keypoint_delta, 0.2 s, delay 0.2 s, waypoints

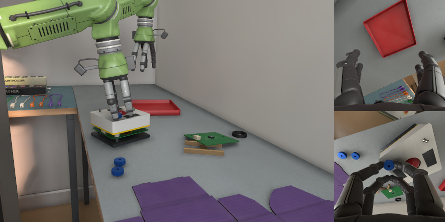R -105 179 642, 19 98 3, -15 0 99, 19, tips 19 -18 146, 18 17 146, -18 6 146, -18 -5 146. L -86 100 1041, 0 100 0, -24 0 -97, 126, tips 18 74 147, 18 -74 147, -18 -74 147, -18 74 147. Base. Camera 270, 1 26 97, 100 -4 0

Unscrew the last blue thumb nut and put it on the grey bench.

R505501494491499565458499509t500510497i500486494m500487494r500512494 L500500500 B500501500
